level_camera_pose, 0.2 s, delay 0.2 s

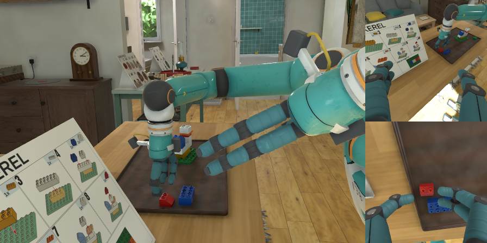R -57 376 736, 0 100 1, 24 -1 97, 42, tips 0 -31 129, 12 29 130, -12 29 131. L 85 142 397, -55 58 60, 74 2 67, 126, tips 0 75 145, 12 -74 147, -12 -74 147. Base. Camera 423, -1 27 96, 100 3 0
R486594434500600501524499597042t500500500i500500500m500500500 L521535349445558560574502567126t500500500i500500500m500500500 B500500500

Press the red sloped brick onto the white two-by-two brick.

R486596434500600501524499597042
